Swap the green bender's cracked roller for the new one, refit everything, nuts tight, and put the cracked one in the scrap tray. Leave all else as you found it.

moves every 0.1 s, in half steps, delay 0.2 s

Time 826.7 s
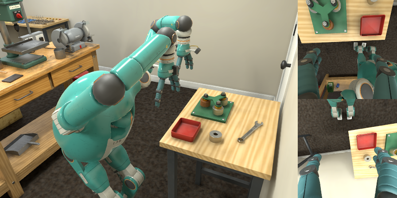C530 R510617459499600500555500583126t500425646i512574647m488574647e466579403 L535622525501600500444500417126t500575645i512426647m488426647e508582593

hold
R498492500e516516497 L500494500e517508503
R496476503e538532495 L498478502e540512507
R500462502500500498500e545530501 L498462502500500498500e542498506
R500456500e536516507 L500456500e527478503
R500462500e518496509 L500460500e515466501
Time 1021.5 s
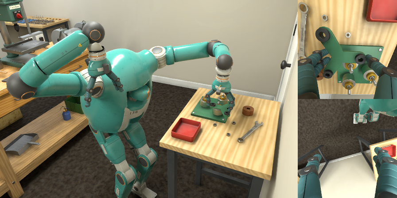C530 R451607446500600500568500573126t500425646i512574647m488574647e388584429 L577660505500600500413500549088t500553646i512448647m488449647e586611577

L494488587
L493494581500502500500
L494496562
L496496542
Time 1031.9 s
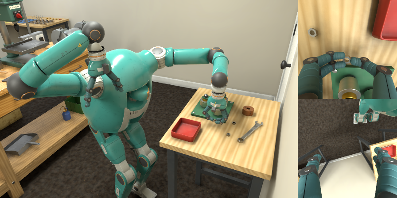C530 R451607446500600500568500573126t500425646i512574647m488574647e388585429 L571678495500600500410500544009t500514629i512487631m488489631e586619568

L497446527500412498500t500496498i500505497
L497452529502406498500m500504498
L497464529502402500500t500495498i500506497
L499476529500400500500
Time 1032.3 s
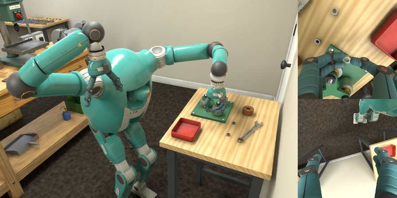C530 R451607446500600500568500573126t500425646i512574647m488574647e388584429 L571666500500600499401500485009t500515629i512487631m488489630e586612574

L498488531500398500500t500494498i500507497m500505498
L498496531502398500500
L498498531502398498500e496482533
L498498531502398498500
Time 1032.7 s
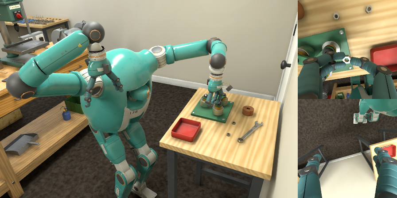C530 R451607446500600500568500573126t500425646i512574647m488574647e388584429 L570661507500600500438500422009t500514629i512487631m488489631e585608580

L498496531502396498500
L498498531500396500500
L498498531500396500500
L498498531502398500500
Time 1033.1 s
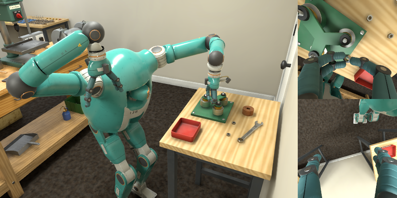C530 R451607446500600500568500573126t500425646i512574647m488574647e388584429 L570660514500600500510500400008t500514629i512488631m488490631e584605587

L498498531502398498500e490482532
L498498533502396498500
L498496531500396500500
L498496531500396500500t500496498i500507495m500505497
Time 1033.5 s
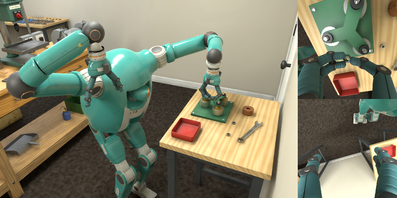C530 R451607446500600500568500573126t500425646i512574647m488574647e388584429 L569660521500600500576500435008t500514629i512488631m488490631e583603594

L498498531502398498500
L498498531502398498500
L498498531502398500500
L498498531500400500500
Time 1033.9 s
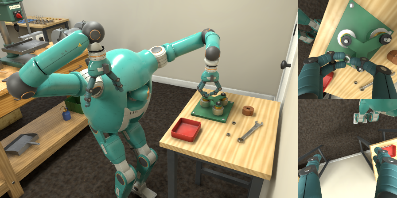C530 R451607446500600500568500573126t500425646i512574647m488574647e388585429 L569659527500600500600500507008t500514629i512488631m488490631e580601602

L497498529500406500500
L498498521500426500500
L499500515502448500500
L502506508502472500500t500496499m500503498
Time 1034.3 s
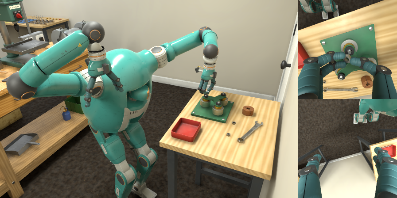C530 R451607446500600500568500573126t500425646i512574647m488574647e388585429 L568659534500600500569500573008t500514629i512488631m488490630e577600609

L501510504500490500500t500497499i500506496
hold
L500502500
hold
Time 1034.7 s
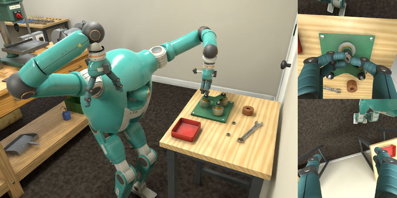C530 R451607446500600500568500573126t500425646i512574647m488574647e388585429 L568660536500600500548500588008t500514629i512488631m488490630e576600611

hold
L500506498
L500512498
L500512500
L500510500500508500500e500498498
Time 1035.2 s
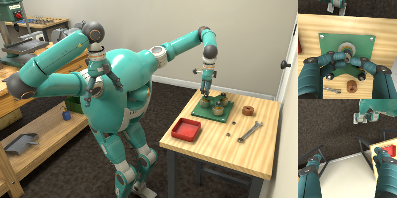C530 R451607446500600500568500573126t500425646i512574647m488574647e388585429 L568660536500600500549500587008t500514629i512488631m488490630e576600611

L502510500500548500500i500507496e500496498
L502506500500592500500t500495498e501500496
L502502498500614500500
L502502498500620502500
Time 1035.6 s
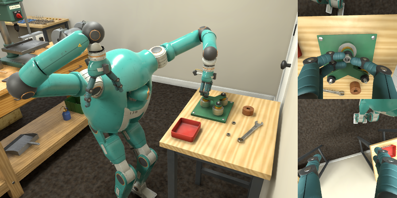C530 R451607446500600500568500573126t500425646i512574647m488574647e388585429 L568662536500600500561500579008t500515630i512487630m488491630e577600610

L502502498498620502500
L502502498498618502500
L502502498498618500500e500498498
L502502498498620500500
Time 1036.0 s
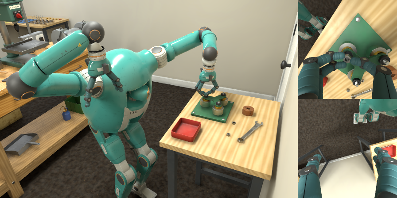C530 R451607446500600500568500573126t500425646i512574647m488574647e388584429 L568662535500600500600500504008t500514630i512487630m488491630e577601610

L502502498498620500500
L502502498500620500500
L502502498500618502500
L502502498498618502500e500500498
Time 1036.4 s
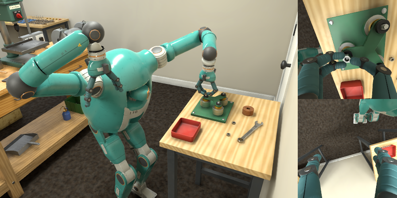C530 R451607446500600500568500573126t500425646i512574647m488574647e388584429 L568662536500600500566500425008t500514630i512487630m488491630e577601610

L502502498498620502500
L502502498498620500500i500509495m500503499
L502502498498620502500
L502502498498620502500e498496502
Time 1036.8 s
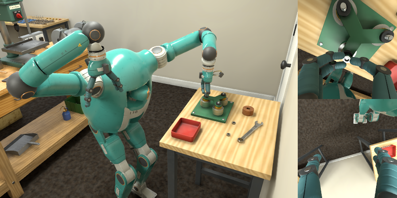C530 R451607447500600500568500573126t500425646i512574647m488574647e388584429 L567662536500600501484500401008t500514630i512486630m488491630e577601610

L502502498498620502500
L502502498498618502500
L502502498498618502500
L502502498498620502500
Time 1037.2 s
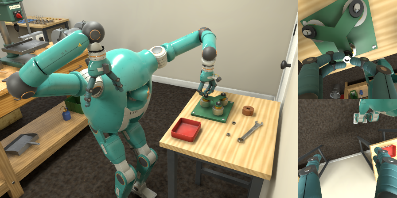C530 R451607447500600500568500573126t500425646i512574647m488574647e388584429 L567662536500600500413500451008t500514630i512487630m488491630e577601610

L502502498498620502500
L502502498498620502500
L502502498500620502500e502500498
L502502498500618502500
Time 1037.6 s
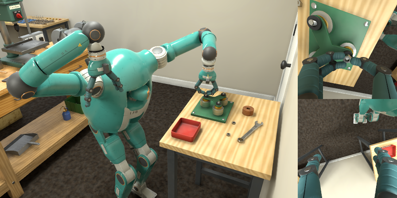C530 R451607446500600500568500573126t500425646i512574647m488574647e388584429 L568663536500600500407500536008t500514630i512487630m488491630e577602611

L502502498500618502500
L502502498498612502500
L500502498500570502500
L500502500500526500500
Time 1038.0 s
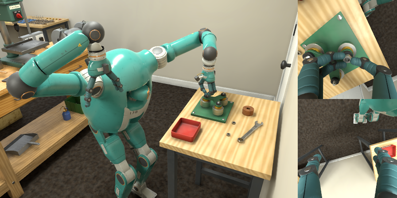C530 R451607446500600500568500573126t500425646i512574647m488574647e388584429 L568663536500600500469500595008t500515630i512487630m488491630e577603611

hold
Lt500494497i500508496m500501500
Lt500495498i500506498
L500502500500494500500t500498499i500502499
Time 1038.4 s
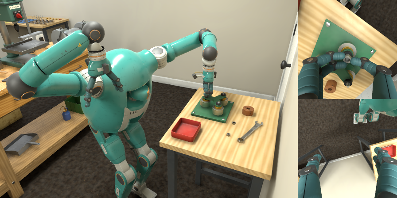C530 R451607446500600500568500573126t500425646i512574647m488574647e388584429 L568663536500600500501500600008t500515630i512487630m488492630e577603611

L500502500500484500500t500501500i500499500m500499500
L498502498502444500500t500502500i500498500m500498500e501496496
L497502496502404500500t500504500i500496500m500496500
L497500496500384498500t500504500i500495500m500495500
